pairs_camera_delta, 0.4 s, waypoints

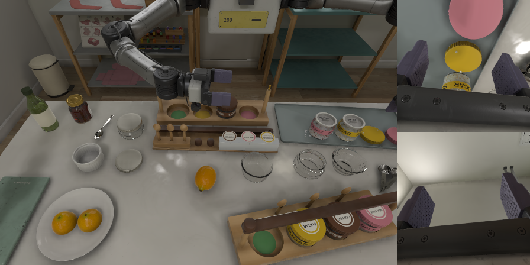R 80 -128 657, 99 9 -9, 12 -73 67, 94. L 692 -47 796, 0 67 74, -8 74 -67, 90. Base. Camera 646, -1 -68 -74

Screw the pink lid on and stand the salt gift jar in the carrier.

R: position x=+0 y=+0 z=+0 | L: position x=+7 y=+2 z=+0 rotation rx=-0.5 ry=-1.1 rz=-1.8 | base forward=+0 left=+0 turn_left=+0.0
